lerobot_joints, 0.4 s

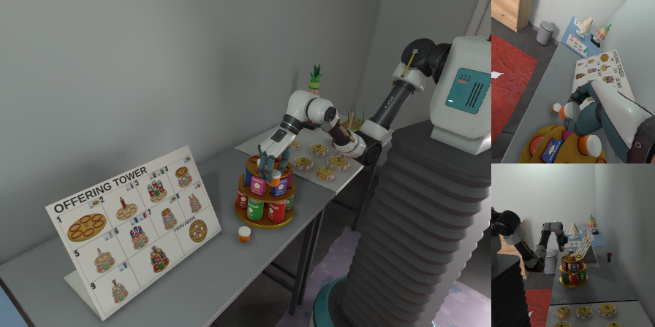R joints 24 3 107 6 -93 -4, 530 -235 231, 1 -1 -100, 99 11 1, 29, tips 15 23 124, 24 67 125, 6 66 125, -10 42 56, -22 41 51. Torso joints 446. Base. Camera 1057 351 721, -51 -70 -50, -83 55 6
{"j1.pos": 24.1, "j2.pos": 3.0, "j3.pos": 106.8, "j4.pos": 6.5, "j5.pos": -93.3, "j6.pos": -4.4, "grip.pos": 30, "thumb_x.pos": 15.3, "thumb_y.pos": 23.1, "thumb_z.pos": 124.2, "index_x.pos": 23.6, "index_y.pos": 67.1, "index_z.pos": 125.2, "middle_x.pos": 5.9, "middle_y.pos": 66.3, "middle_z.pos": 125.1, "ring_x.pos": -10.3, "ring_y.pos": 41.9, "ring_z.pos": 56.2, "little_x.pos": -21.8, "little_y.pos": 41.2, "little_z.pos": 51.0, "t1.pos": 446.3, "forward.pos": 0.0, "left.pos": 0.0, "turn_left.pos": 0.0}

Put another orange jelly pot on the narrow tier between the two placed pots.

{"j1.pos": 13.5, "j2.pos": 27.4, "j3.pos": 123.4, "j4.pos": 35.2, "j5.pos": -94.7, "j6.pos": 1.7, "grip.pos": 14, "thumb_x.pos": 16.2, "thumb_y.pos": 34.8, "thumb_z.pos": 122.0, "index_x.pos": 22.7, "index_y.pos": 61.2, "index_z.pos": 123.9, "middle_x.pos": 6.3, "middle_y.pos": 61.1, "middle_z.pos": 123.7, "ring_x.pos": -10.1, "ring_y.pos": 41.8, "ring_z.pos": 56.4, "little_x.pos": -21.3, "little_y.pos": 40.8, "little_z.pos": 51.2, "t1.pos": 446.4, "forward.pos": 0.1, "left.pos": 0.0, "turn_left.pos": 0.0}
